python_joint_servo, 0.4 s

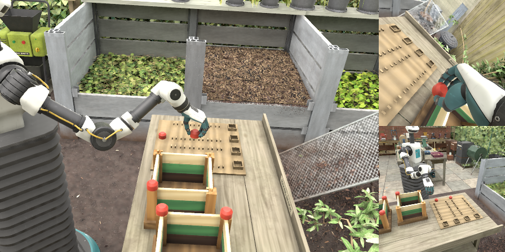R joints 41 25 81 8 -89 20, 586 -450 240, 0 0 -100, 88 -47 -1, 32, tips 15 25 124, 21 71 125, 3 72 125, -13 65 122, -28 68 109. Torso joints 457. Base. Camera -241 -1375 1045, 55 64 -53, 78 -63 5
arm.servo_j([0.722, 0.432, 1.414, 0.141, -1.549, 0.345])
arm.gripper.move(0.032)
arm.move_thumb(0.015, 0.025, 0.124)
arm.move_index(0.021, 0.071, 0.125)
arm.move_middle(0.003, 0.072, 0.125)
arm.move_ring(-0.013, 0.065, 0.122)
arm.move_little(-0.028, 0.068, 0.109)
torso.move(0.457)
base.move(0.000, 0.000, 0.000)

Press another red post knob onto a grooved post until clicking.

arm.servo_j([0.826, 0.543, 1.158, 0.131, -1.437, 0.394])
arm.gripper.move(0.017)
arm.move_thumb(0.017, 0.052, 0.115)
arm.move_index(0.020, 0.055, 0.121)
arm.move_middle(0.004, 0.061, 0.122)
arm.move_little(-0.028, 0.067, 0.109)
